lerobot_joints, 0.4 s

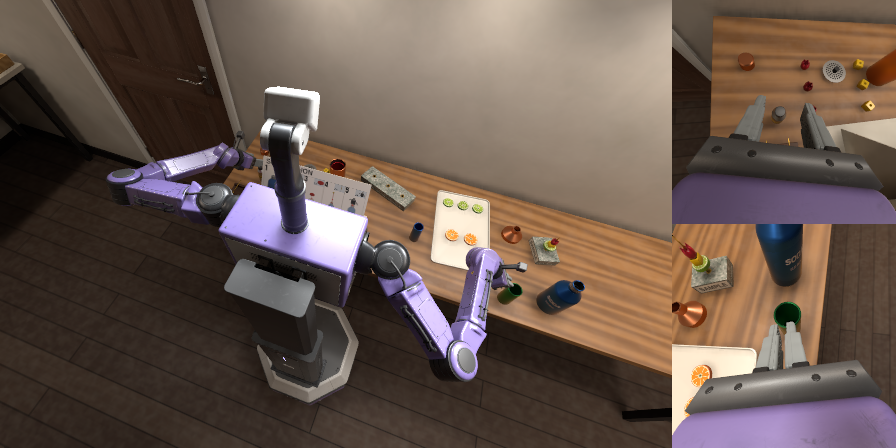R joints 116 135 52 124 -4 86 53, 280 -657 142, 20 -67 -72, -96 -28 0, 10. L joints 95 101 61 124 48 33 17, 478 390 145, 67 -16 -72, -24 -97 0, 50. Torso joints 834. Base. Camera -336 -223 1204, 51 15 -85, 33 -94 3
{"right_j1.pos": 116.3, "right_j2.pos": 135.2, "right_j3.pos": 52.2, "right_j4.pos": 123.9, "right_j5.pos": -3.7, "right_j6.pos": 86.1, "right_j7.pos": 53.2, "right_grip.pos": 11, "left_j1.pos": 94.9, "left_j2.pos": 100.5, "left_j3.pos": 61.1, "left_j4.pos": 123.9, "left_j5.pos": 48.2, "left_j6.pos": 33.3, "left_j7.pos": 16.8, "left_grip.pos": 54, "t1.pos": 834.4, "forward.pos": 0.0, "left.pos": 0.0, "turn_left.pos": 0.0}

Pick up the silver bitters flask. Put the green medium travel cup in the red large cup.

{"right_j1.pos": 117.1, "right_j2.pos": 134.6, "right_j3.pos": 51.9, "right_j4.pos": 121.7, "right_j5.pos": -2.9, "right_j6.pos": 85.0, "right_j7.pos": 52.9, "right_grip.pos": 11, "left_j1.pos": 94.8, "left_j2.pos": 99.1, "left_j3.pos": 59.8, "left_j4.pos": 122.7, "left_j5.pos": 46.9, "left_j6.pos": 31.8, "left_j7.pos": 19.0, "left_grip.pos": 47, "t1.pos": 834.4, "forward.pos": 0.2, "left.pos": 0.0, "turn_left.pos": 0.0}
